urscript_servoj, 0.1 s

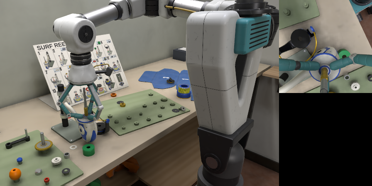R joints 104 3 -102 94 -82 78 150, 399 155 79, 0 -1 -100, -49 87 -1, 20, tips 0 -18 167, 14 7 167, -14 7 167. Torso joints 300. Camera -204 550 486, 63 -67 -39, -73 -69 1
servoj([1.8078, 0.0540, -1.7850, 1.6453, -1.4283, 1.3630, 2.6167])
rq_move(226)
set_thumb([0.000, -0.018, 0.167])
set_index([0.014, 0.007, 0.167])
set_middle([-0.014, 0.007, 0.167])
set_torso([0.300])

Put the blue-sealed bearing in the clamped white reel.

rq_move(231)
set_thumb([0.000, -0.016, 0.166])
set_index([0.012, 0.007, 0.167])
set_middle([-0.013, 0.007, 0.167])
